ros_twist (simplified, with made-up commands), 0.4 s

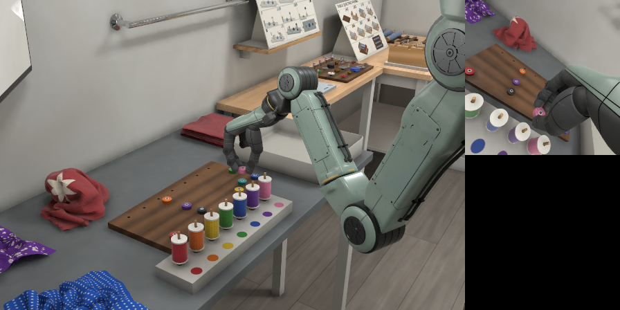R 590 105 139, 1 1 -100, 89 46 1, 16, tips 19 37 149, 31 70 150, 8 73 150, -13 51 68. Base. Camera -435 684 701, 80 -43 -41, -47 -88 1

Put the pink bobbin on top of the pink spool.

twist: {linear: {x: -0.002, y: -0.153, z: -0.005}, angular: {x: 0.00, y: 0.00, z: 0.00}}
gripper: {position: 0.001}
thumb: {thumb_x: 0.000, thumb_y: 0.000, thumb_z: 0.000}
index: {index_x: 0.000, index_y: 0.000, index_z: 0.000}
middle: {middle_x: 0.000, middle_y: 0.000, middle_z: 0.000}
ring: {ring_x: 0.000, ring_y: 0.000, ring_z: 0.000}
cmd_vel: {linear: {x: 0.000, y: 0.000}, angular: {z: 0.000}}
